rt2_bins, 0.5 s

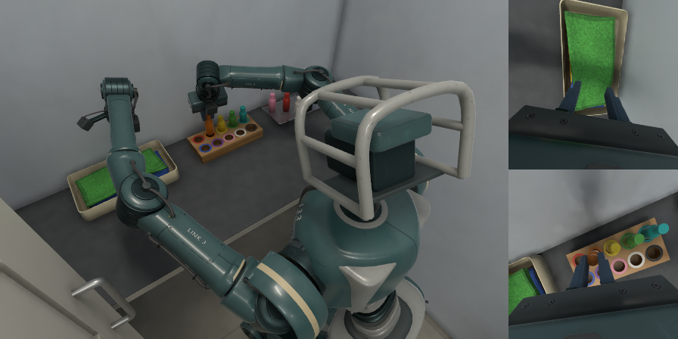R 618 -97 122, 34 -14 -93, -40 -92 -1, 18. L 647 189 154, 23 14 -96, 91 -39 16, 44. Base. Camera -73 391 781, 47 -47 -75, -72 -69 -2

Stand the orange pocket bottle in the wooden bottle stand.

0 129 128 123 128 128 128 227 128 128 128 128 128 128 153 128 128 128
